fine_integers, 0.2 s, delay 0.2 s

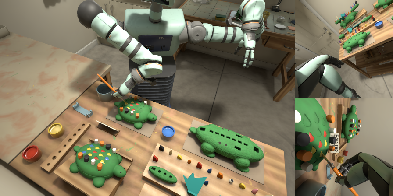R 500 -204 114, -38 -67 -64, 87 -49 0, 8, tips 13 27 105, 20 47 105, 5 48 105. L 411 359 206, 0 0 -100, -100 0 0, 81, tips 13 10 103, 18 -89 104, 3 -90 105. Base. Camera 1004 -112 632, -67 6 -74, 7 100 2
50006,-20441,11372,21726,12678,-10186,777,1290,2720,10500,2003,4737,10538,550,4777,10516,41081,35886,20628,22202,-22201,-24,8060,1277,1032,10332,1779,-8902,10426,344,-8950,10525,0,0,0

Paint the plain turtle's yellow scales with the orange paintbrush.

50074,-20641,13291,21730,12678,-10186,0,1373,3087,10451,2022,4534,10490,538,4655,10461,41078,35872,20636,22201,-22200,-32,8060,1277,1032,10332,1779,-8902,10426,344,-8950,10525,4,7,2
